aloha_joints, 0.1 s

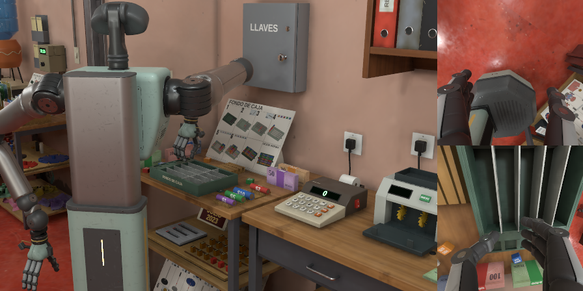R joints 100 23 -112 86 -67 15 12, 570 -101 881, -4 12 -99, -79 61 10, 38, tips 0 -28 145, 23 27 147, 0 27 147, -23 27 147. L joints 33 63 -121 99 -5 -32 -88, 134 371 508, 0 0 -100, 97 -25 0, 126, tips 0 76 145, 23 -74 147, 0 -74 147, -23 -74 147. Torso joints 709. Base. Camera -1549 -560 1518, 95 14 -26, 15 -99 0
[0.572, 1.097, -2.119, 1.734, -0.084, -0.562, -1.541, 1.00, 0.000, 0.076, 0.145, 0.023, -0.074, 0.147, 0.000, -0.074, 0.147, -0.023, -0.074, 0.147, 1.742, 0.407, -1.958, 1.508, -1.171, 0.259, 0.208, 0.30, 0.000, -0.028, 0.145, 0.023, 0.027, 0.147, 0.000, 0.027, 0.147, -0.023, 0.027, 0.147, 0.709, 0.000, 0.000, 0.000]

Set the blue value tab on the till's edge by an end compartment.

[0.569, 1.092, -2.120, 1.727, -0.080, -0.559, -1.541, 1.00, 0.000, 0.076, 0.145, 0.023, -0.074, 0.147, 0.000, -0.074, 0.147, -0.023, -0.074, 0.147, 1.731, 0.224, -1.978, 1.329, -1.151, 0.271, 0.208, 0.31, 0.000, -0.029, 0.145, 0.023, 0.028, 0.147, 0.000, 0.028, 0.147, -0.023, 0.028, 0.147, 0.711, 0.000, 0.000, 0.000]
